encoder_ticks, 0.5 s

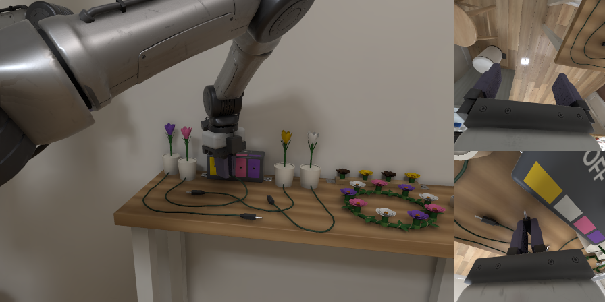R joints -54 136 28 96 113 -54 -17, 543 -381 48, 4 -4 -100, 75 -66 5, 10. L joints 103 12 -85 98 104 -96 87, 447 -38 210, 0 0 -100, 0 -100 0, 94. Torso joints 198. Base. Camera -182 -515 310, 95 17 -28, 18 -98 0
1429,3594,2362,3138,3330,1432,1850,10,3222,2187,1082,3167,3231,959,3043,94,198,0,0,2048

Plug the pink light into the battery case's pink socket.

1448,3608,2297,3092,3430,1441,2207,0,3222,2187,1082,3167,3231,958,3042,94,198,0,0,2048
